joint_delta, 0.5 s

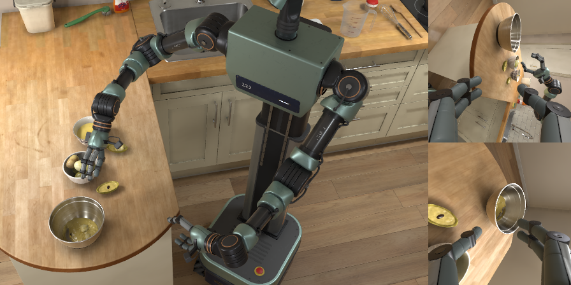R joints -6 55 108 55 -50 0, 554 -402 164, 68 18 -71, 69 18 70, 60, tips 0 -39 145, 12 38 146, -12 38 146. L joints 39 -8 56 56 -95 93, 584 -46 167, -11 -87 -47, -6 -47 88, 61, tips 0 39 146, 12 -39 146, -12 -39 147. Torso joints 871. Camera 1249 416 1495, -58 -31 -75, -52 86 5

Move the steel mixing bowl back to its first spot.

R489525511511512517501t500500500i500500500m500500500 L500500501500500500499t500500500i500500500m500500500
